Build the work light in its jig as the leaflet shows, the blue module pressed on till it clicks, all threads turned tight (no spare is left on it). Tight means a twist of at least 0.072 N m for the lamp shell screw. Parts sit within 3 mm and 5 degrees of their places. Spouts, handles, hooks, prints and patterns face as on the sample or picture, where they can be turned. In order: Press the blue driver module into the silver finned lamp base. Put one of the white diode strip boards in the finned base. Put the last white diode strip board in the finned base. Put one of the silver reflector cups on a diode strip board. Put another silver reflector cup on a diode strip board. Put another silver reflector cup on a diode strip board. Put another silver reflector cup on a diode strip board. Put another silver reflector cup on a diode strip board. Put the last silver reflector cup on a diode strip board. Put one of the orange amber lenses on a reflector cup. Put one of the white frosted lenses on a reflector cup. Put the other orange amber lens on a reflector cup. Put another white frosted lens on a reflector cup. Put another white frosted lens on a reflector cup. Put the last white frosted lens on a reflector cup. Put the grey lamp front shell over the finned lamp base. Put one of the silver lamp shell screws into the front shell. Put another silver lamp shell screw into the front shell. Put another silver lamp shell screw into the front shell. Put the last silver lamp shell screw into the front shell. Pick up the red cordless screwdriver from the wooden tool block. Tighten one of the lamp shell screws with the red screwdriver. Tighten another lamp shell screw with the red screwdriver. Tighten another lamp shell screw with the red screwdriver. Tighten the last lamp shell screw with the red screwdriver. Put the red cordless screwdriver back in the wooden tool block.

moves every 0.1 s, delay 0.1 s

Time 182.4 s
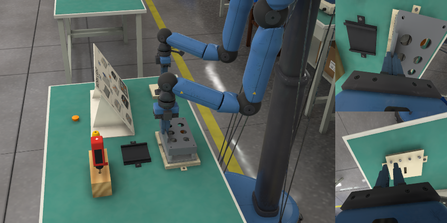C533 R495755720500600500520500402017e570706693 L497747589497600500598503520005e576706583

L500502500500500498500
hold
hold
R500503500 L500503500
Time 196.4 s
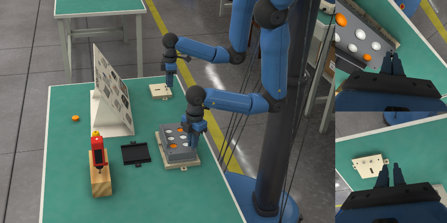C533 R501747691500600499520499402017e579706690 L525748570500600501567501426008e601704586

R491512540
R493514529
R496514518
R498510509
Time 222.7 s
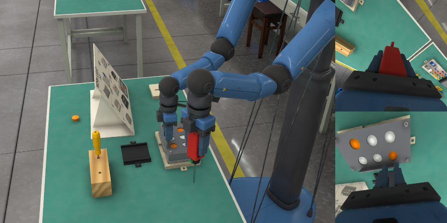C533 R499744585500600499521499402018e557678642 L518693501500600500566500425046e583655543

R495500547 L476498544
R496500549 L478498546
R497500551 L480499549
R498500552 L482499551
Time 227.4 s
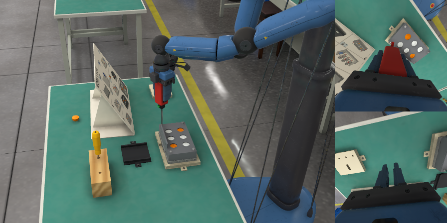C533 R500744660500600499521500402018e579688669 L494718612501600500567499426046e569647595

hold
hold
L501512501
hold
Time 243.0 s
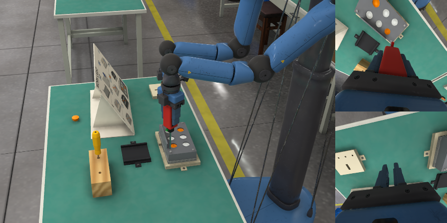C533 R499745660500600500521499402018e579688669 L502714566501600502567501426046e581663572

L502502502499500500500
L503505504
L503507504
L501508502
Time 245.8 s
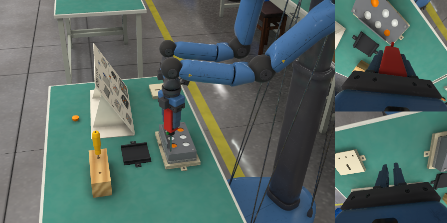C533 R499745661500600499521499402018e579688669 L503719567501600500567500426046e582664573

L501510500
hold
L501510500
hold
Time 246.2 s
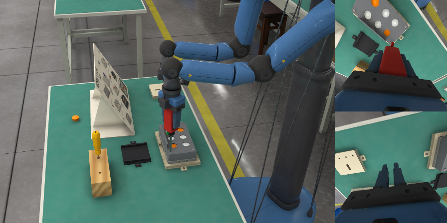C533 R500744661500600499521499402018e579688669 L503719567501600500568500427046e582664573

hold
hold
L501505500501498500500
L501499500501495500500
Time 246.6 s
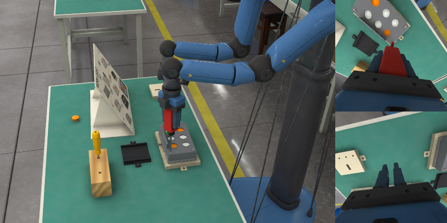C533 R499745661500600499521499402018e579688669 L503719567500600500569500428046e582664573

L500494500501496500500
L501490499
L504489492
L507491483499501500500
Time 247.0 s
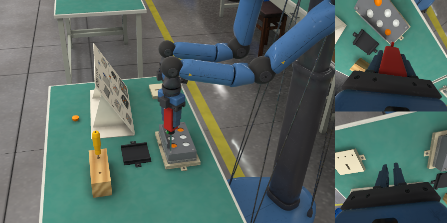C533 R499745660500600500521499402018e579688669 L503717565500600501572501430046e583665572

L510492472499502500500
L511491463500504500500
L512490459500505500500
L513490458500505500500
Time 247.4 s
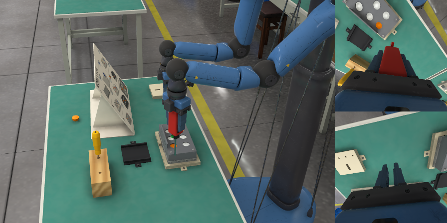C533 R499745660500600499521499402018e579688669 L508713550500600501568500427046e586666566

L515490457500505499500
L515488456500505500500
L515488455500505500500
L515489454499505500500
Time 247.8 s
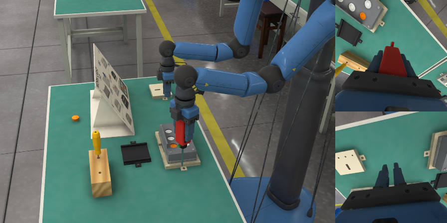C533 R499745660500600499521499402018e579688669 L516708528501600501561500421046e588666557

L515489454499505500500
L515488455500505500500
L514489458500505500500
L512490463500504500500
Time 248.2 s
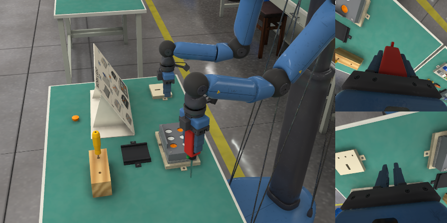C533 R499745660500600500521499402018e579688669 L521704510500600501555501417046e589664548

L509491471499503500500
L507494480499502500500
L504496489
L502497495
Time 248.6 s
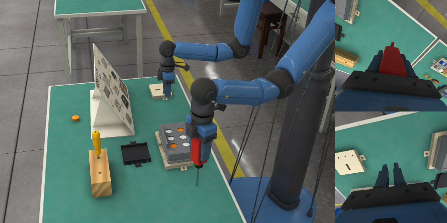C533 R499745660500600500521500402018e579688669 L525702501500600501553500415046e590661543

L501498498
hold
hold
hold
B502499499
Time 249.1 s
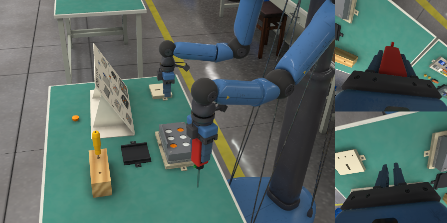C533 R499745660500600500521500402018e579688669 L525702500500600500553500415046e590661543

B505499495
B510498490
B514497486
B519496482
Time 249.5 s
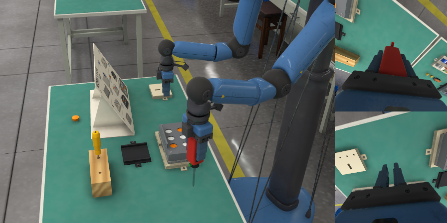C533 R497744663500600500518500402018e576688670 L518701502500600500550500414046e583661543

B523495478
B526494474
B528494471
B530494469
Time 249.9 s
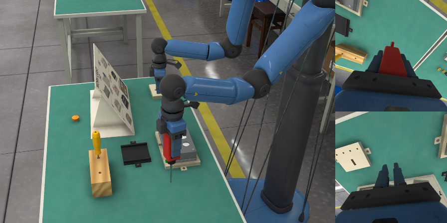C533 R488745670500600500511500401018e568688670 L496702507500600500544500410046e565661543

B532493468
B532493468
B532493468
B532493468
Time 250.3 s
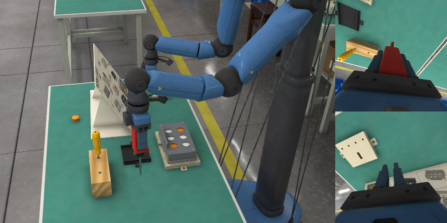C533 R478745679500600500501500400018e558688672 L470702517501600500534500406046e543661546

B530493470
B528494472
B525495475
B521496479
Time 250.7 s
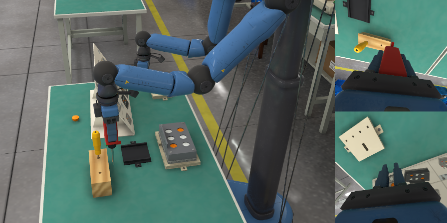C533 R470745689500600499492499400018e549688675 L448702528501600500526500403046e523661550

B517496483
B512497487
B508498492
B503500496
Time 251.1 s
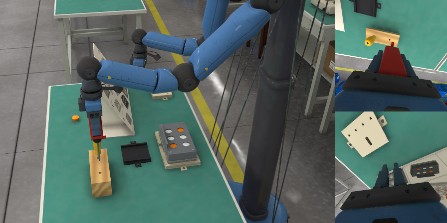C533 R466745694500600499488499401018e545688676 L438702534501600500522500402046e514661553

hold
hold
hold
hold
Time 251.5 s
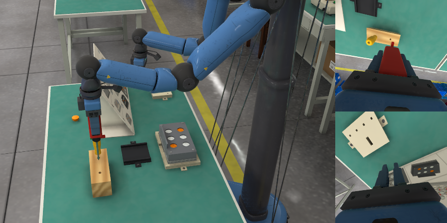C533 R467745694500600500487500401018e545688676 L439702534500600500522500402046e514661553

hold
L499501501
L500503501
L500509501
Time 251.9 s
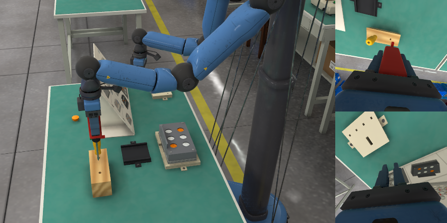C533 R467745694500600499487499401018e545688676 L438703534501600500522500402046e514661553

L499514501
L498515501
L498513501500501500500
L498507501
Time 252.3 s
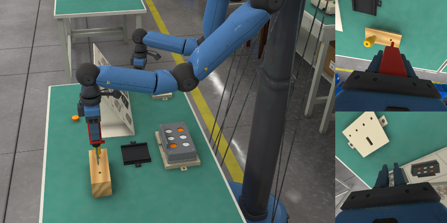C533 R467745694500600500487500401018e545688676 L437710534501600500521500402046e514661553

L499502501
L500500500
hold
hold
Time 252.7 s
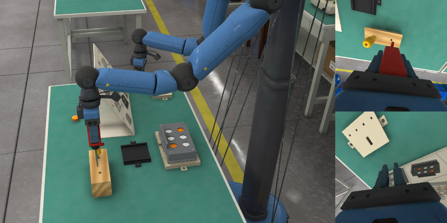C533 R467745694500600499487499401018e545688676 L437711535501600500521500402046e513661553

L501498500
hold
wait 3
L502498500
hold
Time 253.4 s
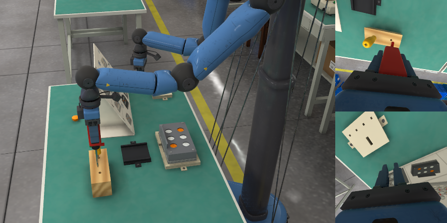C533 R467745694500600500487500401018e545688676 L437711535501600500521500402046e514662553

hold
hold
L502503501
L504511501501500500500
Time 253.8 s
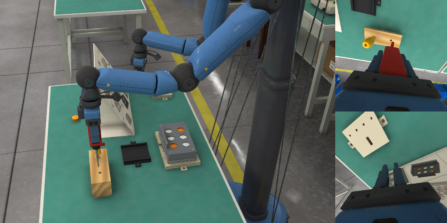C533 R467745694500600500487500401018e545688676 L437711534501600500521500402046e514662553

L503525501
L502536501
L502539501
L501536501
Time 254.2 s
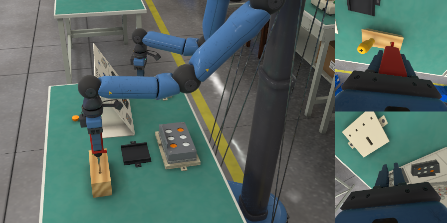C533 R467745694500600500487500401018e545688676 L438724535501600501521501402046e516663554

L501525501
L501511500
L501503500
hold
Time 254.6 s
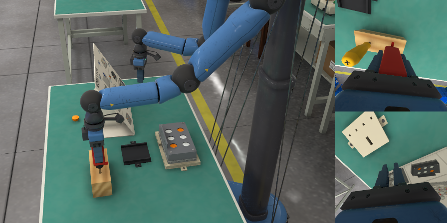C533 R467745694500600500487500401018e545688676 L438733535501600501521501402046e515663553

hold
L501499501500500499520
hold
hold
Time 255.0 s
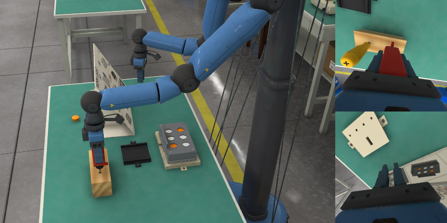C533 R467745694500600500487500401018e545688676 L438734535501600501521501402049e514662553

L501499500
R500500500500500500540 L500498500
R500500500500500500540 L500490500
R500499500500500500540 L500481500
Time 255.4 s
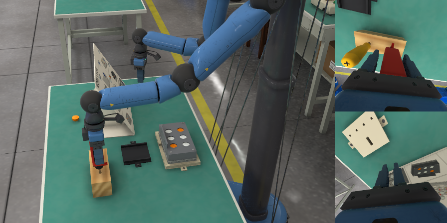C533 R467745694500600499487499401019e545688676 L438733535501600501521501402066e515662553

R500499500500500500534 L500473500
L501467500
R501500500 L501463500
L501463500
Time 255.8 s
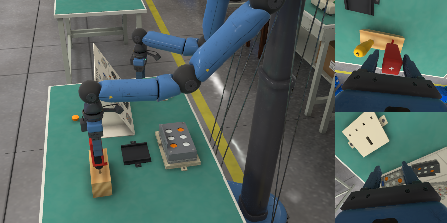C533 R467745694500600499487500401058e545688676 L438720535501600501521501402066e515663554

L501470504
L503481510500500500514
L507487522
L510490533
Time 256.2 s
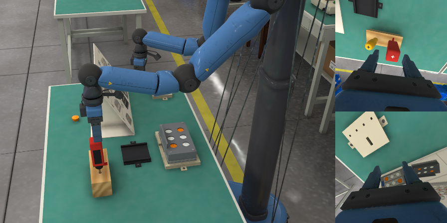C533 R467745694500600500487500401060e545688676 L439708538501600501521501402066e516664556

L510494535
L509497530
L507499520
L503500511
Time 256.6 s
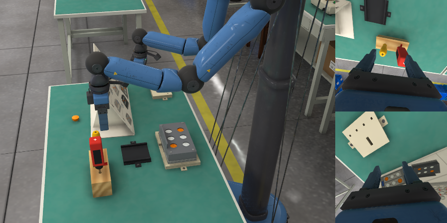C533 R467745694500600499487499401060e545688676 L443706552501600501521500402080e520668562

L501500504
hold
hold
hold
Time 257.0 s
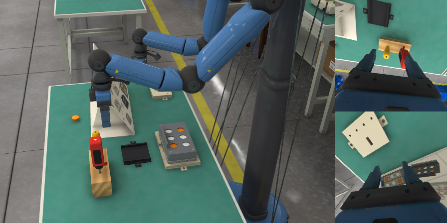C533 R467745694500600500488500401060e545688676 L444706554501600501521501402080e520668562

hold
hold
hold
R501500499
hold
